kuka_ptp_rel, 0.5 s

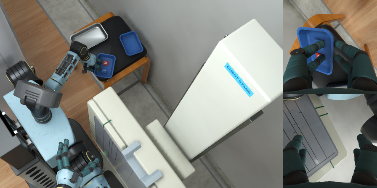R joints 26 91 96 124 152 -102 -11, 66 -192 1164, 74 58 -34, -40 79 47, 112, tips 19 -66 131, 19 66 131, -19 66 131, -19 -66 131. L joints 3 -9 22 100 9 -90 -67, 444 282 510, 27 -27 -93, -65 66 -38, 21, tips 19 19 131, 19 -18 131, -19 -18 131, -19 19 131. Torso joints 480. Camera 2 -430 2484, 27 21 -94, 80 -59 10

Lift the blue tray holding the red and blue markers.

L: PTP_REL {A1 0.04, A2 0.20, A3 -0.01, A4 -1.49, A5 -0.02, A6 1.22, A7 -0.13}
L: GRIP(21.6)
